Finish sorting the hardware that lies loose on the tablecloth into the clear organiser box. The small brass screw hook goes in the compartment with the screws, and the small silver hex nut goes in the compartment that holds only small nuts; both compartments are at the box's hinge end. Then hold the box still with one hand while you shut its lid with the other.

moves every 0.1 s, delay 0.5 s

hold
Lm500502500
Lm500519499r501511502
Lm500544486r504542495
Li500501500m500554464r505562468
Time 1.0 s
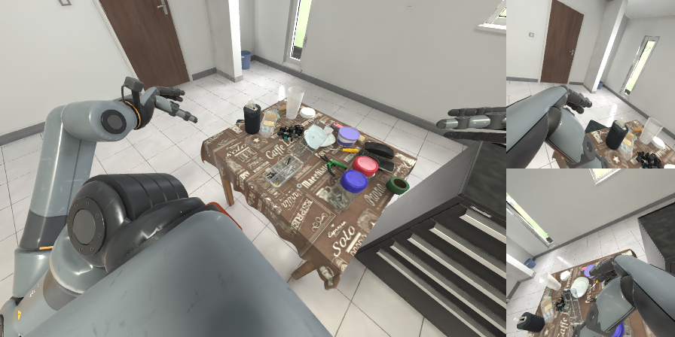C551 R599549318440545565579528554096t517487622i529606624m506607625r482607621e610580206 L454568361569555547550512414096t517513622i529394624m506393625r482393621e414595246

Lm500540458r503550450
Lm500517471r501522458
hold
Lm500501494r500501493
L500500500i500501501m500500495r500499495
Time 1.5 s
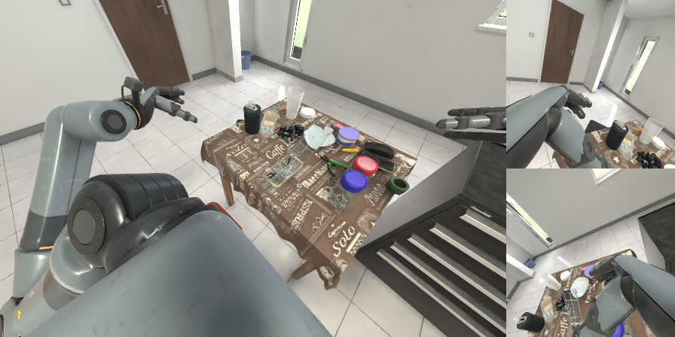C551 R599549318440545565579528554096t517487622i529606624m506607625r482607621e610580206 L454568361569555547550512414091t517513622i529394624m506417622r484411622e414595246

L501503502499500501500t500494502i499511502
L502509505498499502500t500489502i498516500
L504519510495497505500t500488501i499513498
L507530516492496508500t500489499i499510492
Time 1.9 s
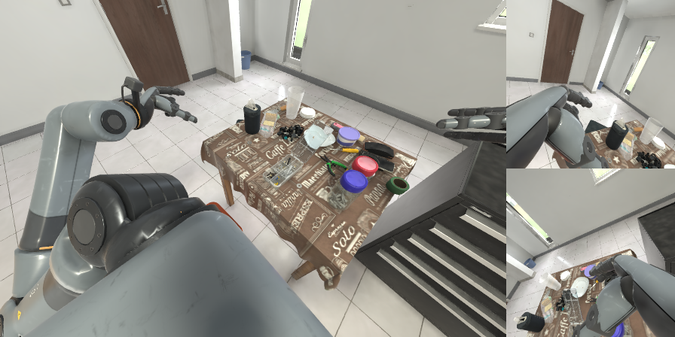C551 R599549318440545565579528554096t517487622i529606624m506607625r482607621e610580206 L454568361569555547550512414071t517513622i529395624m506456581r487461573e414595246

L509538521490495510500t500490494i499511486
L510543524488494511500t500488486i499511487
L510545524487494512500t500489486i499510493e489498541
L511546525488494512500t500490490i499510498
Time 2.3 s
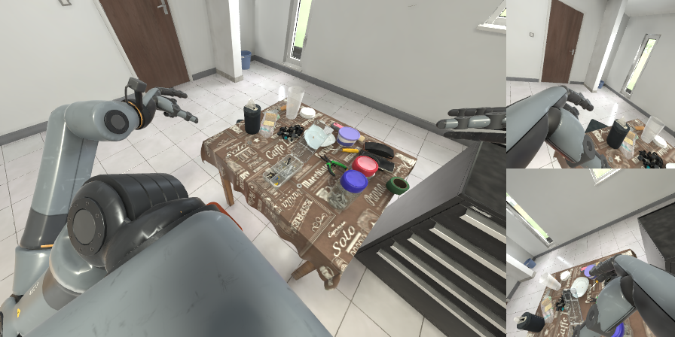C551 R599549318440545566579528554096t517487622i529606624m506607625r482607621e610580206 L454570362568557547550511414060t517507624i528406625m506456575r487460567e413595247

L511546525488494512500t500490496i499505500
L511546525487493513500t500490499i499505500
L512546525487493513500t500496500i500504500e504500552
L512546525488494512500e511502551
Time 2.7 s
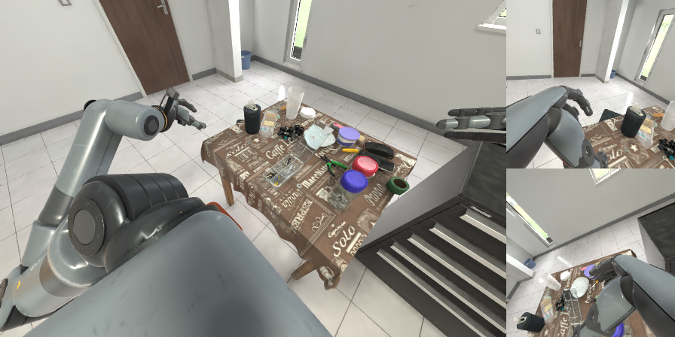C551 R599549318440545566579528554096t517487622i529606624m506607625r482607621e610580206 L458586371556572542554506416035t517491618i527423611m506456575r487460567e408593257

L512546525488495512500t500499500e510493553
L512546525488495512500t500498500e509479558
L513547525488494512500t500497500e514471562
L512547525488494512500t500499499i500502499e523474560
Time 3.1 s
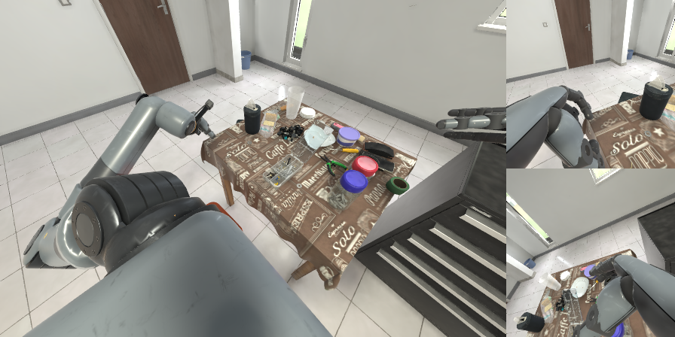C551 R599549318440545566580527554096t517487622i529606624m506607625r482607621e610580206 L462607381538587531561502421018t517478608i526431609m506456575r487460567e406592278

L510545522489495510500t500498500i500500499e529481552
L508542517491496508500t500499500i500499500e529489539
L505534510494497505500e523492527
L502523504498499502500e512494514
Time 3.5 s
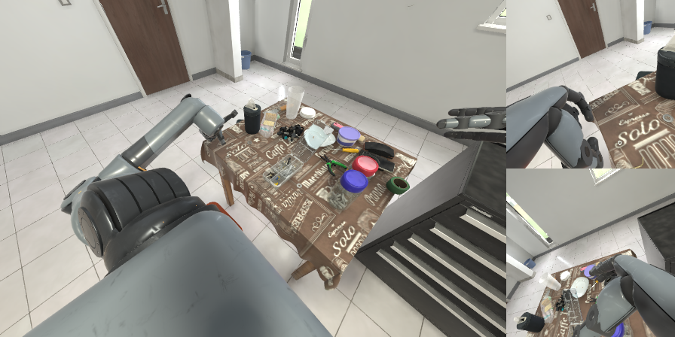C551 R599549318440545566580528554096t517487622i529606624m506607625r482607621e610580206 L466628391519597517567500426014t517475608i526435609m506456575r487460567e410588301

L500512500e504496506
L500505499
hold
hold
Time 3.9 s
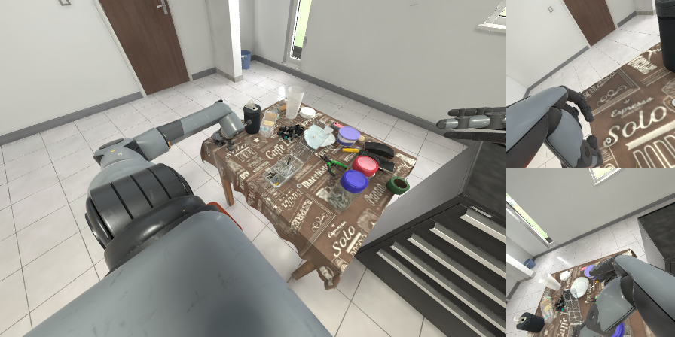C551 R599549318440546566580528554096t517487622i529606624m506607625r482607621e610580205 L469648400502600502573500432011t517473608i526435608m506456575r487460567e421580323

hold
L499504498
L498508497
L498515496
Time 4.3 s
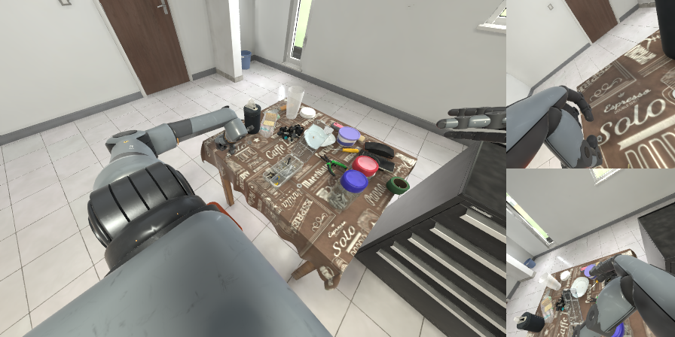C551 R599549318440545565579528554096t517487622i529606624m506607625r482607621e610580206 L470654402500600500574500433011t517473608i526434609m506456575r487460567e425578327

L499519497
L499517498
L500511499
Le502499502
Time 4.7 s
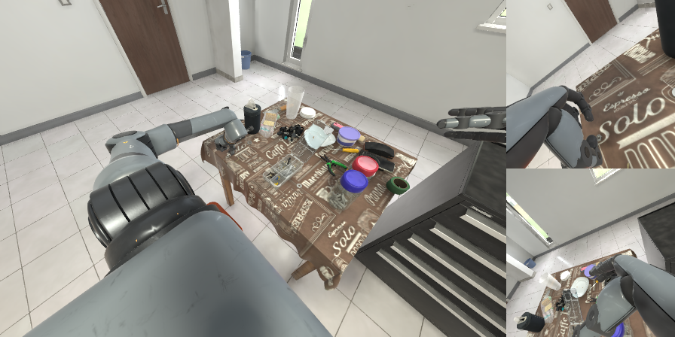C551 R599549318440545565579528554096t517487622i529606624m506607625r482607621e610580206 L470655401500600500574500433011t517473608i526434609m506456575r487460567e425579327

L500501500
hold
hold
Lt500498500i500503500
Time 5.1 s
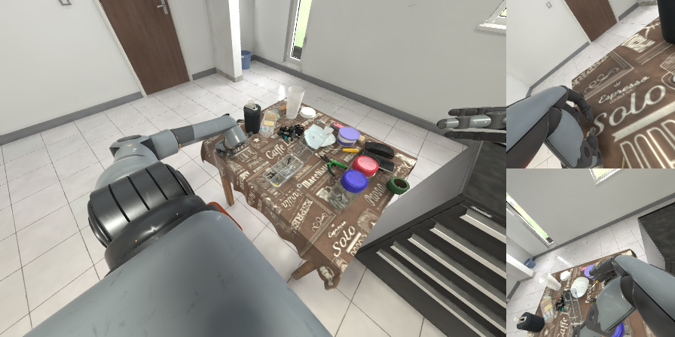C551 R599549318440545565579528554096t517487622i529606624m506607625r482607621e610580206 L469662400500600500574500433011t517473608i526434609m506456575r487460567e426581326

Lt500496500i500505500
Lt500496500i500505500
Lt500497500i500505500
Li500505500
Lt500498500i500505500
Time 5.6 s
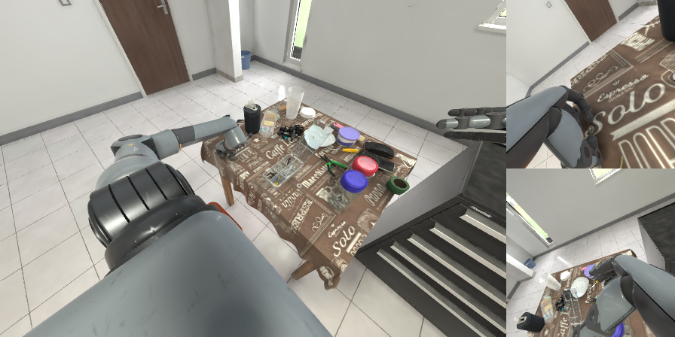C551 R599549318440545566579528554096t517487622i529606624m506607625r482607621e610580206 L469663400500600500574500433011t517473608i526434609m506456575r487460567e426581327

Lt500498500i500505500
Lt500497500i500505500
Lt500501500i500501500
Lt500498499i500502498m500500499r500500499
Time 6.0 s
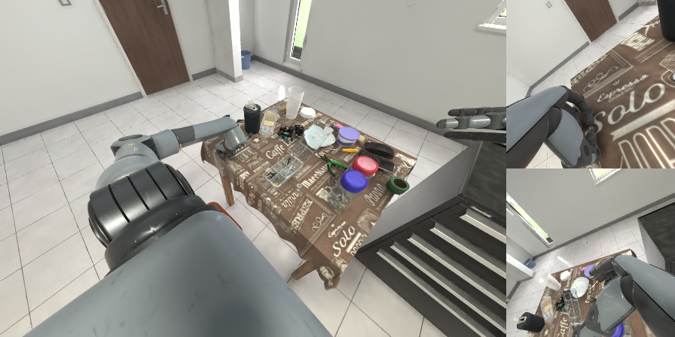C551 R599549318440545565579528554096t517487622i529606624m506607625r482607621e610580206 L469663400500600500574500433004t517469608i525441609m506456575r487460567e426581327

Lt501497498i500503497m500500497r500500497
hold
Lt501496499i500504499m500500497r500500497
Lm500500497r500500497
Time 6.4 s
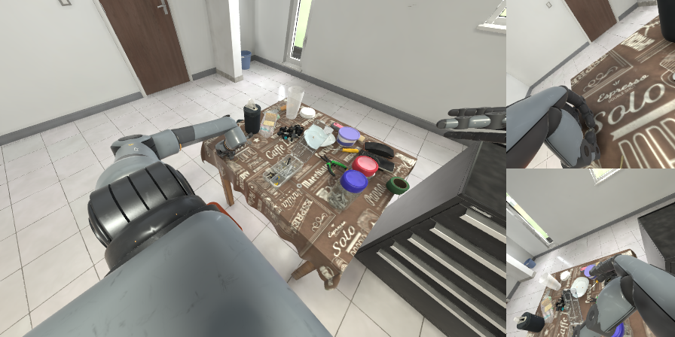C551 R599549318440545566579528554096t517487622i529606624m506607625r482607621e610580206 L469663400500600500574500433000t517467608i525446610m506456575r487460567e426581327

Li500504498m500500497r500500497
Lm500500497r500500497
L500498500
L500495500m500500497r500499498
L500490500
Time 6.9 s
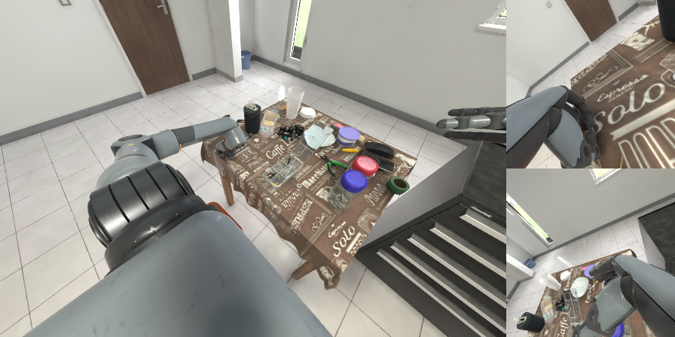C551 R599549318440545565579528554096t517487622i529606624m506607625r482607621e610580206 L469663400500600500574500433000t517467607i525446609m506456572r487460564e426581327

L499486500
L500481500
L500478500
L500481500
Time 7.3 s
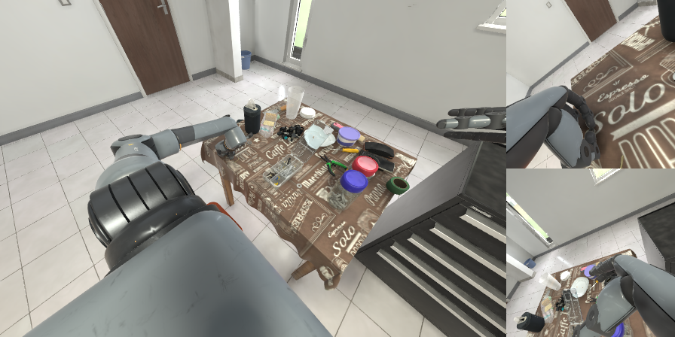C551 R599549318440545565579528554096t517487622i529606624m506607625r482607621e610580206 L469663400500600500574500433000t517467607i525446609m506456568r487460560e426581327

L500487500
Lm500499499r500499499
L500499500
hold
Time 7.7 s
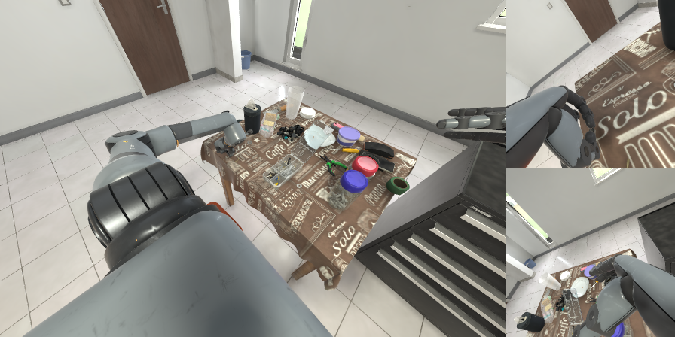C551 R599549318440545565579528554096t517487622i529606624m506607625r482607621e610580206 L469657400500600500574500433000t517467608i525446609m506456566r487459559e424577327

hold
L506499498
L514499496
L526499494500501500500
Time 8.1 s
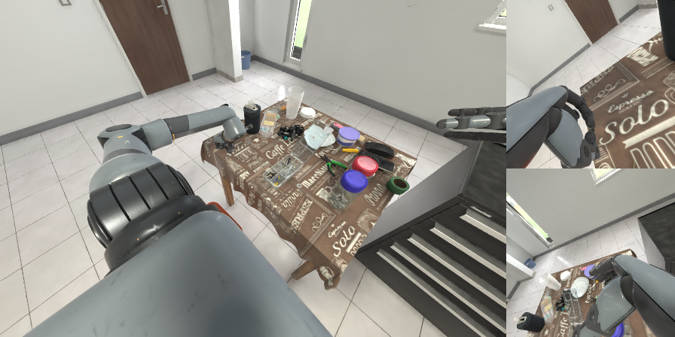C551 R599549318440545565579528554096t517487622i529606624m506607625r482607621e610580206 L469651400500600500574500433000t517467608i525446609m506456565r487459558e423574327

L537499492e518516507
L546499490500502500500e524514511
L551499488e528508515
L552498487500502500500e532501519
